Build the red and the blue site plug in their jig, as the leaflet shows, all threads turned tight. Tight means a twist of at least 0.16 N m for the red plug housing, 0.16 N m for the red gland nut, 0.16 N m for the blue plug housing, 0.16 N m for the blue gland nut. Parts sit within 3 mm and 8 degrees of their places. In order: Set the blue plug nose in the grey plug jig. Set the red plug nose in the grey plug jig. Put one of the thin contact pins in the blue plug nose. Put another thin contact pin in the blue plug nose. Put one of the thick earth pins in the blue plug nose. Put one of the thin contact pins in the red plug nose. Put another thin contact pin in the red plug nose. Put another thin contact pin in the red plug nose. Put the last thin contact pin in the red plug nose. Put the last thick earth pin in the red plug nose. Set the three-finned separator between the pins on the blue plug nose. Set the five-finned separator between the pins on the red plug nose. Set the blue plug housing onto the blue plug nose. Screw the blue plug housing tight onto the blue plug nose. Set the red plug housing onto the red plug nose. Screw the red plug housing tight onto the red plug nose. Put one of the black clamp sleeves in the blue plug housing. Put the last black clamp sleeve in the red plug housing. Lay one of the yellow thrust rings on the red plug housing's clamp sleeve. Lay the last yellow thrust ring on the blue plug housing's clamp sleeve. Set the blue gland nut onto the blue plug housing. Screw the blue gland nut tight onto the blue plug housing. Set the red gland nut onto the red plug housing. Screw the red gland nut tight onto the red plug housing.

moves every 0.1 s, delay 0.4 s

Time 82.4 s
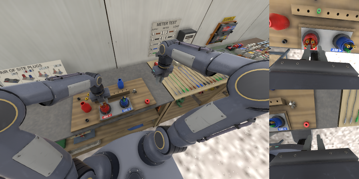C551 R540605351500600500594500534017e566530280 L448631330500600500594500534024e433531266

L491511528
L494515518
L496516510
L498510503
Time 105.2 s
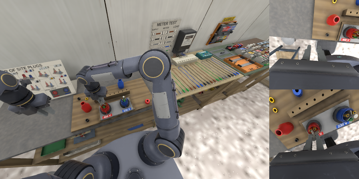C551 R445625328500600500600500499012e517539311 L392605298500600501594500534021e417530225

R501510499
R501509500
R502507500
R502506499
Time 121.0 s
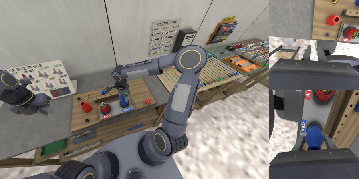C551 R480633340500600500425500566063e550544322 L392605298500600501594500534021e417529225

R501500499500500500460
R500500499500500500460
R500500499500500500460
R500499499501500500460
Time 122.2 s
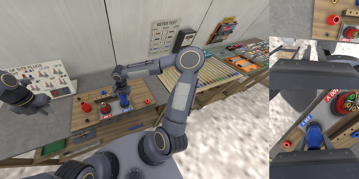C551 R480633340500600500406500533054e551546324 L392605298500600501594500534021e417529225

R501501499500558500500
R501501499500558500500e494493491
R501501499500558500500
R501501498500559500500
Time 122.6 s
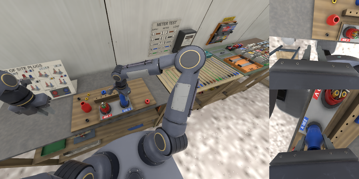C551 R480633340500600500435500576054e549542320 L392605298500600500594500534021e417529225

R501501498500558500500
R501501498500558500500
R501501498499558500500
R501500498499559500500
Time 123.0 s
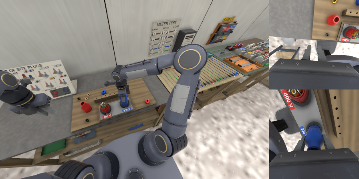C551 R480633340500600500511500599054e546539316 L392605298500600500594500534021e417529225

R501500498499558500500
R500500498500559500500e494496494
R500500498500559500500
R500500498500558501500
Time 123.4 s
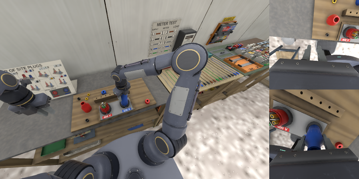C551 R480633340500600501581500559054e542536312 L392605298500600501594500534021e417529225

R500500498500557501500
R500500498500558501500
R500500499499557501500
R500500499499559501500
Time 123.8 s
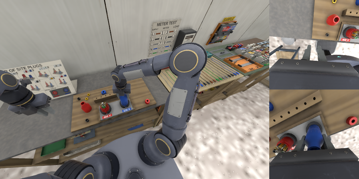C551 R480633340500600501598500481054e540534309 L392605298500600501594500534021e417529225

R500500499500555500500
R500500498500534500500
R501500499500513500500
hold
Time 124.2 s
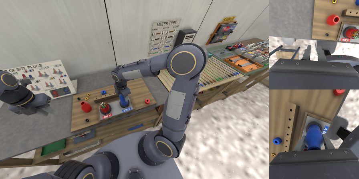C551 R480633340500600500552500415054e536532305 L392605298500600501594500534021e417529225

hold
R500500499500500500510
R500500499500500500509
hold
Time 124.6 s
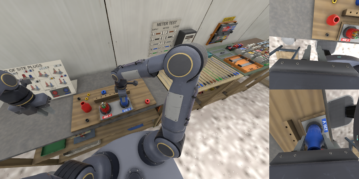C551 R480633340500600500514500401054e535532303 L392605298500600501594500534021e417529225

R501499499
R501499499500496500500
R501499499500479500500
R501500499500459500500
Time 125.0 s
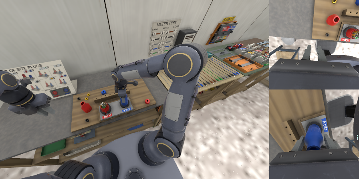C551 R480633340500600500514500401064e535532303 L392605298500600501594500534021e417529225

R501499500500448500500
R501499499500446500500
R501499499500447500500
R501500499500446500500e509506511
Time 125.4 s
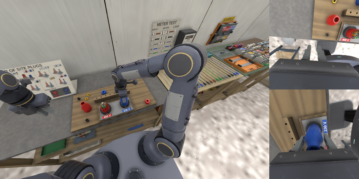C551 R480633340500600500542500409063e536532305 L392605298500600501594500534021e417529225

R501500500500446500500
R501500500500446500500
R501499499500445500500
R501499499500445500500
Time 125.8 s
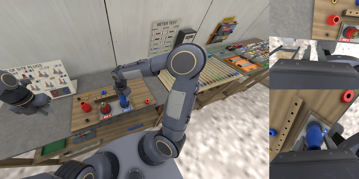C551 R480633340500600500596500472063e539534308 L392605298500600501594500534021e417529225

R501500499500446500500
R501500499500445500500
R501499499500447500500
R501499499500446500500
